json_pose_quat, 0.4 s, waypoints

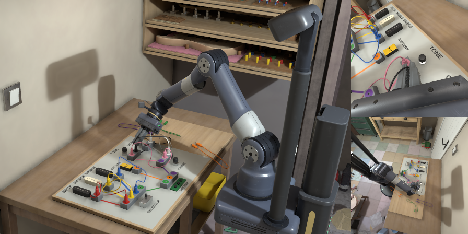R 591 -24 82, 25 68 -69, 94 -34 0, 5. Base. Camera -272 1505 1035, 37 -82 -43, -90 -43 5
{"arm": {"position": [0.591, -0.024, 0.082], "rotation": [0.226, -0.751, -0.529, -0.324], "gripper": 0.005}, "base": [0.000, 0.000, 0.000]}

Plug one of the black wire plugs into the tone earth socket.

{"arm": {"position": [0.589, -0.023, 0.064], "rotation": [0.224, -0.754, -0.530, -0.317], "gripper": 0.000}}
